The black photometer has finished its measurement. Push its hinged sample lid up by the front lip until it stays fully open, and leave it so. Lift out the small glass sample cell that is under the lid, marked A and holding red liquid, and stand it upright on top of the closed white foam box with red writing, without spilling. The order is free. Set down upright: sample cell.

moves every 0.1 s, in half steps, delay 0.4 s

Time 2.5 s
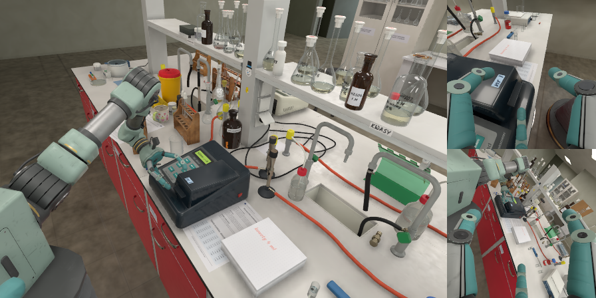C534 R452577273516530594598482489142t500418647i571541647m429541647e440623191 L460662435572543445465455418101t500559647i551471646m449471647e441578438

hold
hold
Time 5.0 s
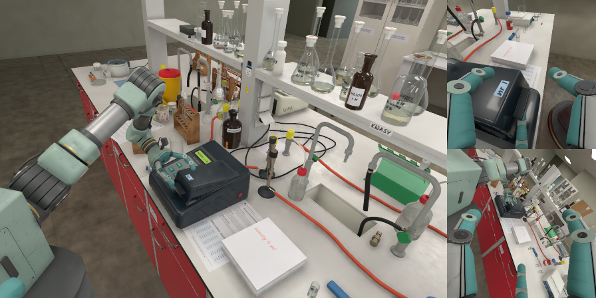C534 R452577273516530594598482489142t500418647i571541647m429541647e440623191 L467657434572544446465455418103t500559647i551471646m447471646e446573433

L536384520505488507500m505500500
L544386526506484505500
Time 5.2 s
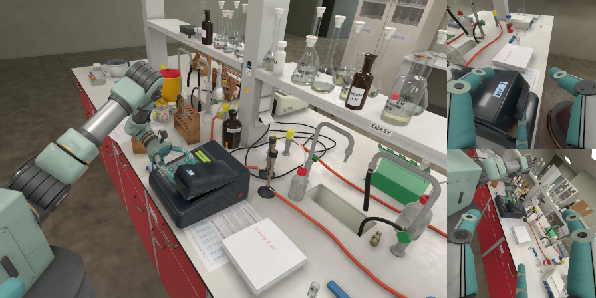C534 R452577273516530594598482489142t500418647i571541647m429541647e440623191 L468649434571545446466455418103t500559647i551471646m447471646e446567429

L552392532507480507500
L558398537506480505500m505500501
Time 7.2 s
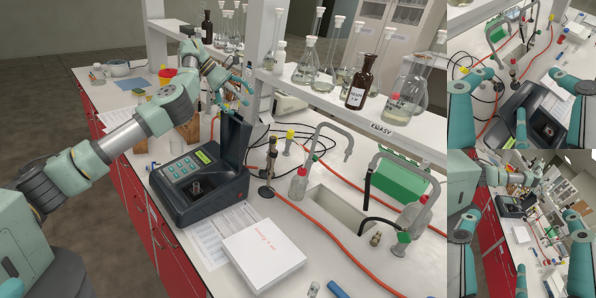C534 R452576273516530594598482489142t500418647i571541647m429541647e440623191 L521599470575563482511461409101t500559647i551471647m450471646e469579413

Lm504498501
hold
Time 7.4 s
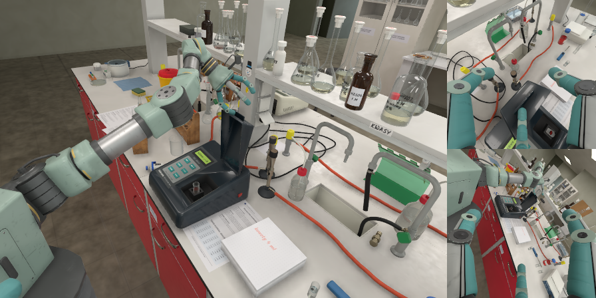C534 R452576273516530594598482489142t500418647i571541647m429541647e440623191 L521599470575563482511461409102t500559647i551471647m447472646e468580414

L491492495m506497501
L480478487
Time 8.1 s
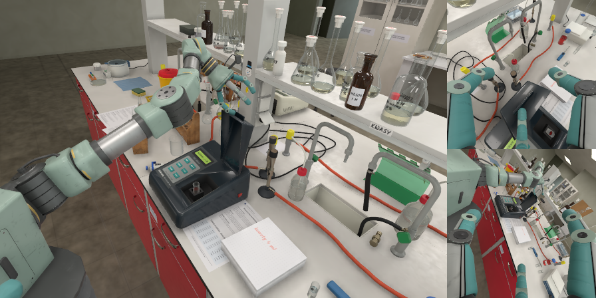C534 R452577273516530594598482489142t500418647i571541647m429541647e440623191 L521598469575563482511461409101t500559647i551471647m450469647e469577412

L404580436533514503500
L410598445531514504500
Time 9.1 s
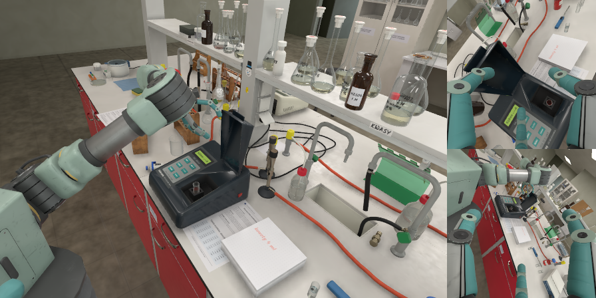C534 R452577273516530594598482489142t500418647i571541647m429541647e440623191 L488620450574567498497500400101t500559647i551471647m450471647e472563390

L444620473533512503500
L465620479531512501500
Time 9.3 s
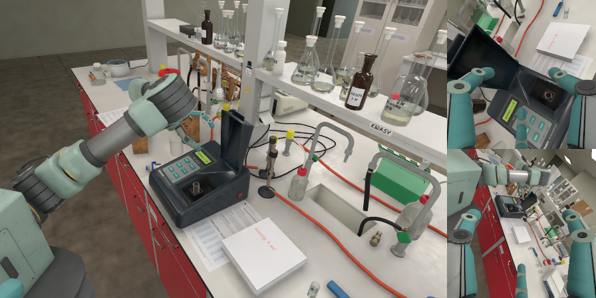C534 R452577273516530594598482489142t500418647i571541647m429541647e440623191 L481630447573568502494509401101t500559647i551471647m450471647e472565392

L495612487526510502500
L517594496518508501500e528576517
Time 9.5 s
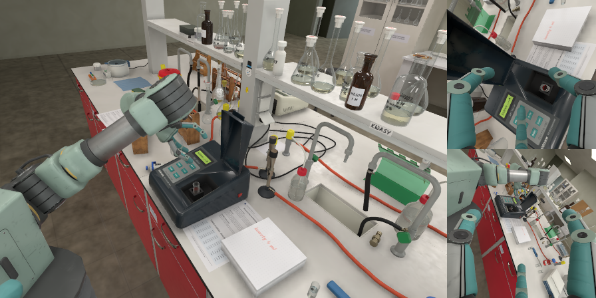C534 R452577273516530594598482489142t500418647i571541647m429541647e440623191 L474642444573568507490521403101t500559647i551471647m450471647e472567396

L530572500e530566497
L526546502
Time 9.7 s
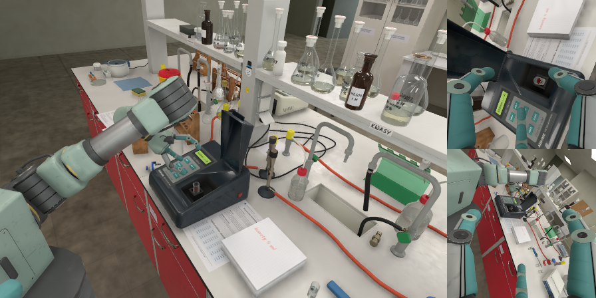C534 R452577273516530594598482489142t500418647i571541647m429541647e440623191 L471650442573568510488527405101t500559647i551471647m450471647e472572402

L516522501
hold
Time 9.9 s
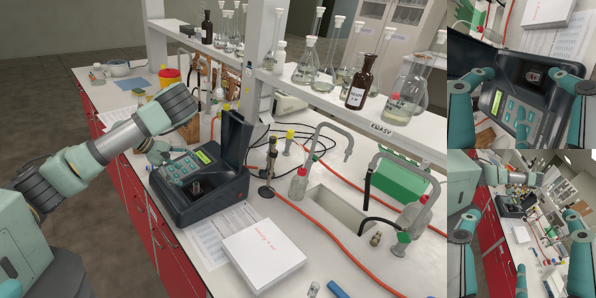C534 R452576273516530594598482489142t500418647i571541647m429541647e440623191 L470659442573567513485534407101t500559647i551471647m450471647e474578404

hold
hold
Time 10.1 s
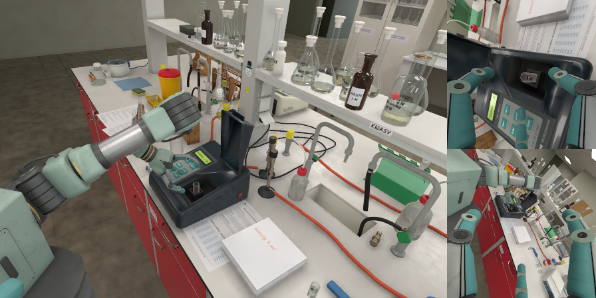C534 R452577273516530594598482489142t500418647i571541647m429541647e440623191 L473666442573567514483537409101t500559647i551471647m450471647e475583405

hold
L510508501t500495500i496502500m503502500
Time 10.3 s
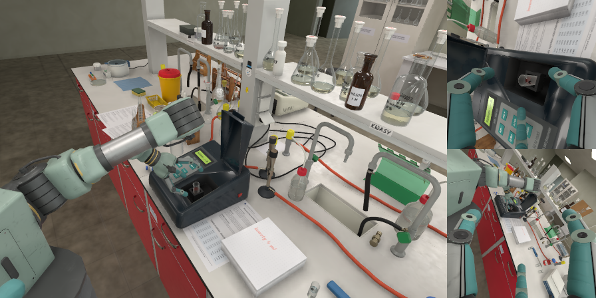C534 R452577273516530594598482489142t500418647i571541647m429541647e440623191 L475668442573567514483537409101t500559647i551471647m450471647e476584404

L520518505t500488500i489506500m510506500
L530526506
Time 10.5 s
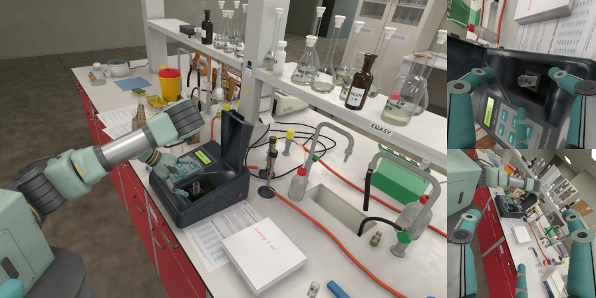C534 R452576273516530594598482489142t500418647i571541647m429541647e440623191 L475668442573567514483537409101t500559647i551471647m450471647e476584404

L530528509t500492500i490506500m510506500
L524522506t500494500i490506500m510506500
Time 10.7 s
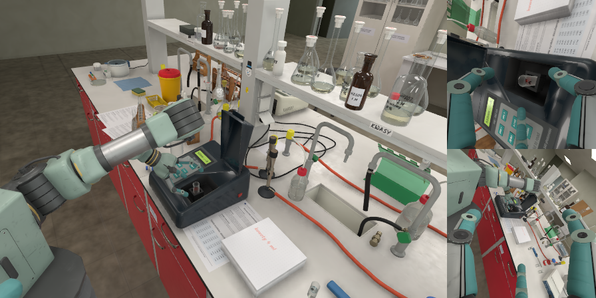C534 R452576273516530594598482489142t500418647i571541647m429541647e440623191 L475668442573567514483537409101t500559647i551471647m450471647e476584404

L516516504t500489500i490506500m510506500
L507506501t500488500i490506500m511506500
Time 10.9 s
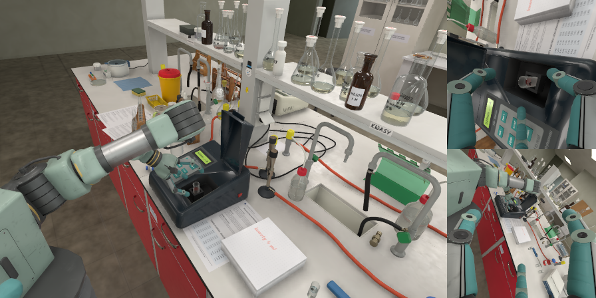C534 R452577273516530594598482489142t500418647i571541647m429541647e440623191 L477669443573567513483537409087t500551647i544474647m455474647e478587402

Lt500488500i490506500m511506500
Lt500488500i490506500m511506500
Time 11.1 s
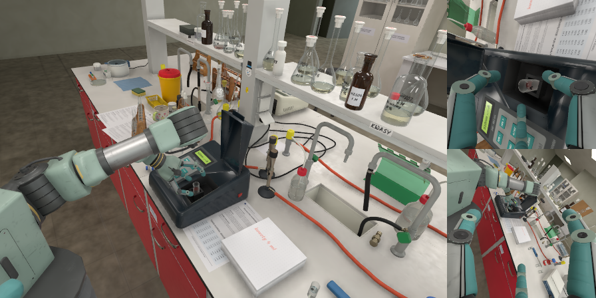C534 R452577273516530594598482489142t500418647i571541647m429541647e440623191 L480672443573567513483537409075t500546647i539477647m461477647e480590401

Lt500488500i490506500m511507500
Lt500489500i495503500m505503500
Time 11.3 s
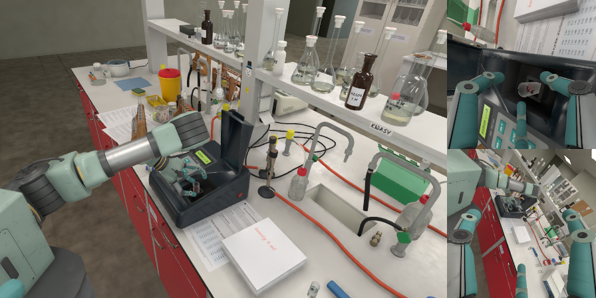C534 R452577273516530594598482489142t500418647i571541647m429541647e440623191 L481673444573567513483537408061t500540647i533481647m467481647e480591400

Lt500495500i495503500m505503500
Lt500498499i497502499m504502498
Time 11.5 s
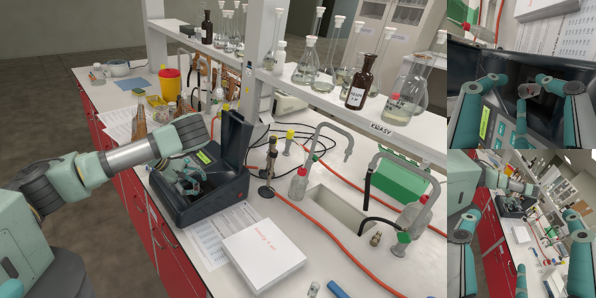C534 R452577273516530594598482489142t500418647i571541647m429541647e440623191 L481674444573567513483537408047t500532647i527484647m474485647e480592400

Lt500496498i493504497m509505496
Lt500492496i490506495m511507494
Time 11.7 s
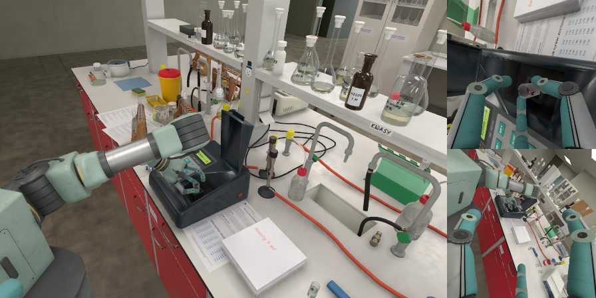C534 R452577273516530594598482489142t500418647i571541647m429541647e440623191 L481674444573567514483537409030t500523647i520488647m481489647e480592400

Lm510508495
L497492500t500491497
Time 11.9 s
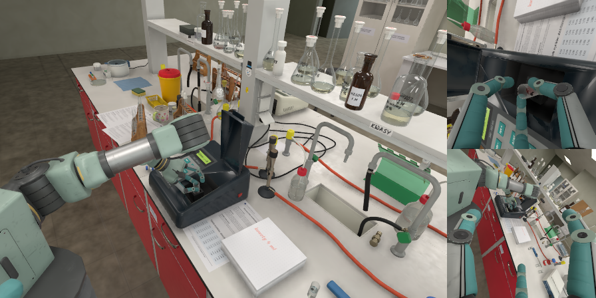C534 R452577273516530594598482489142t500418647i571541647m429541647e440623191 L482674444573567514483537409028t500522647i519489647m481489647e480592400

L497480500t500492497m508509496
L497466500m507510496
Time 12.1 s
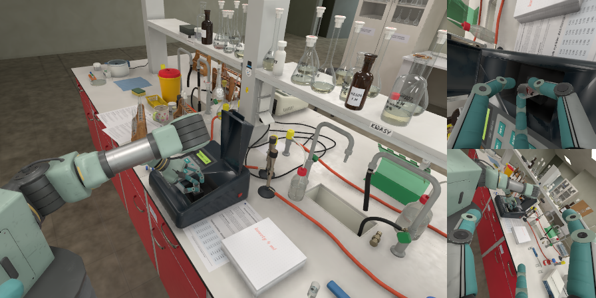C534 R452577273516530594598482489142t500418647i571541647m429541647e440623191 L482674444573567513483537409023t500521646i515491645m484489646e480592400

L497452500
L497442497
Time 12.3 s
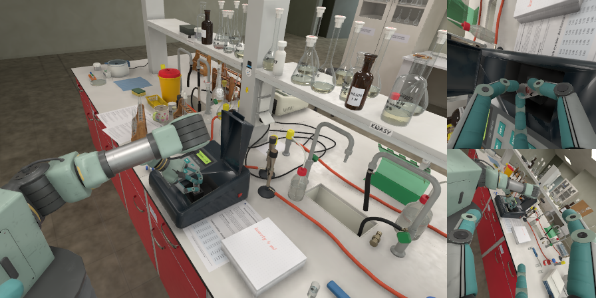C534 R452577273516530594598482489142t500418647i571541647m429541647e440623191 L482674444573567513483537409019t500520646i511494643m485489646e480592400

L498436496m508511495
L504440493
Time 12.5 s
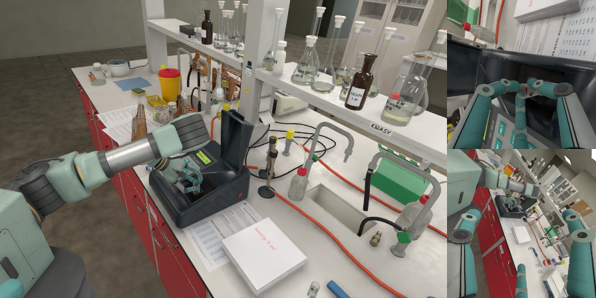C534 R452577273516530594598482489142t500418647i571541647m429541647e440623191 L482672444573567513483537408018t500520646i510494643m485489646e480590400

L511450488
L512464487i499500500m507512495
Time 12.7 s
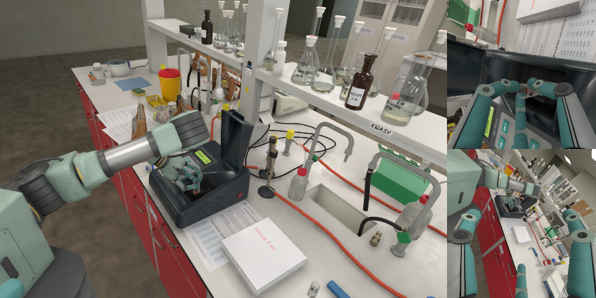C534 R452577273516530594598482489142t500418647i571541647m429541647e440623191 L482669444573567513483537408018t500520646i510494642m484489646e480587398

hold
hold
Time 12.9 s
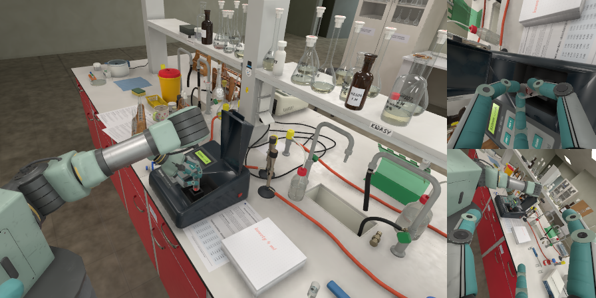C534 R452577273516530594598482489142t500418647i571541647m429541647e440623191 L482664444573567514483537409018t500520646i510494642m485489646e479583396

hold
L497496500
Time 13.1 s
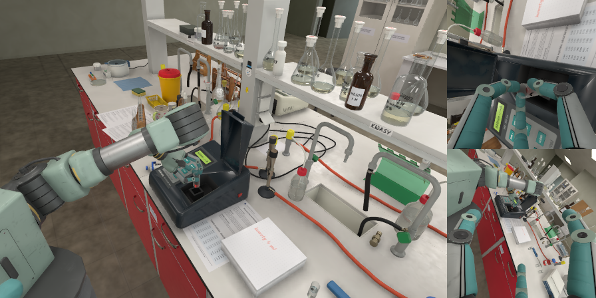C534 R452577273516530594598482489142t500418647i571541647m429541647e440623191 L483660443573567513483537409018t500520646i510494642m485489646e480581393

hold
L500496497
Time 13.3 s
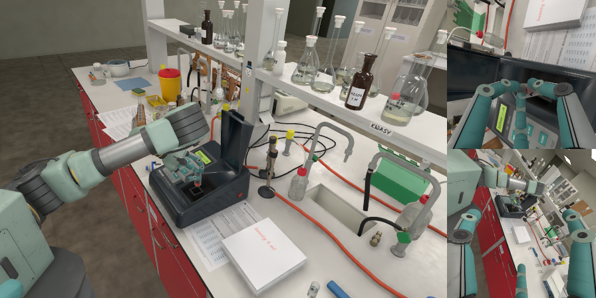C534 R452577273516530594598482489142t500418647i571541647m429541647e440623191 L484658442573567514483537409018t500520646i510494643m484490646e480580392

L511496488500504500500m507513495e508502480
L526496475500506500500e512502463
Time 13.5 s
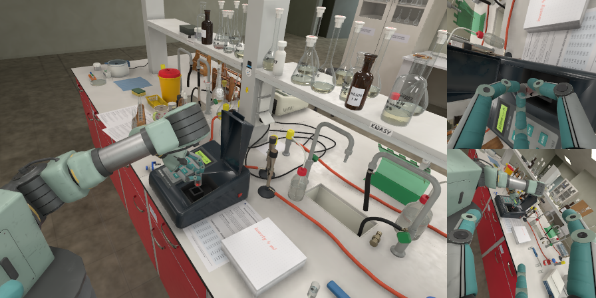C534 R452577273516530594598482489142t500418647i571541647m429541647e440623191 L484658442573567514483537409018t500520646i510494643m484490646e480580392

L542496460501510499500i498501499m508512494e519502441
L556496448501512499500
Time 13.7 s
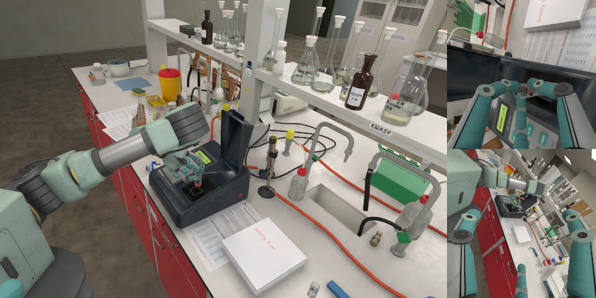C534 R452577273516530594598482489142t500418647i571541647m429541647e440623191 L484658442573567514483537408018t500520646i510494643m484490646e480580391

L571496434501516499500
L583498424500520500500
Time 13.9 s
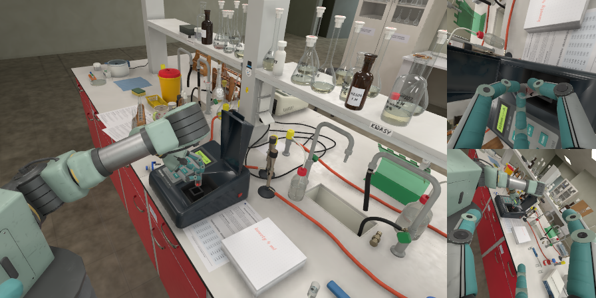C534 R452576273516530594598482489142t500418647i571541647m429541647e440623191 L485658441573567513483537409018t500521646i510494643m483490647e481580390

L592500416500522500500i500500499m508511495
L595506414499522499500e518532389
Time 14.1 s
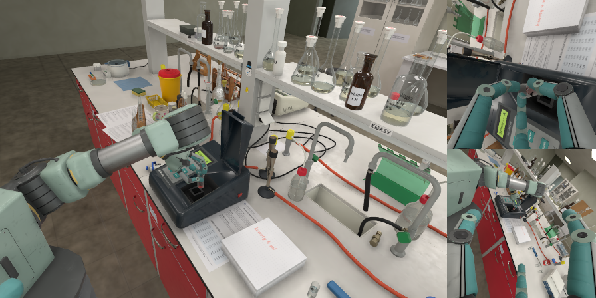C534 R452576273516530594598482489142t500418647i571541647m429541647e440623191 L489658438574567511480537409018t500521646i509494642m483490647e482580385

L596512412500522497500e512536395
L596518412500522497500e508542402
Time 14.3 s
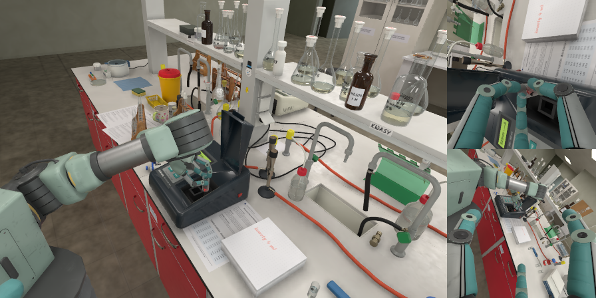C534 R452577273516530594598482489142t500418647i571541647m429541647e440623191 L495658432574566508476537410018t500521646i509495642m483490647e484582377

L596524412500524497500e507550406
L597530415500524497500e505554415
